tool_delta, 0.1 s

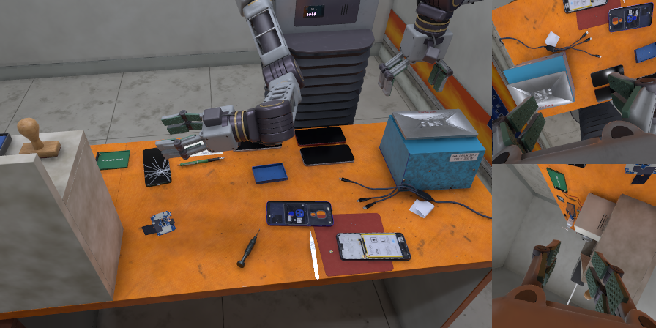R -170 533 621, -97 24 8, -5 15 -99, 57. L 381 509 761, 0 100 0, -99 0 -11, 112. Camera 779, -1 71 71, 100 1 0

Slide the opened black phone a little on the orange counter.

R513557464480482477500 L500500500
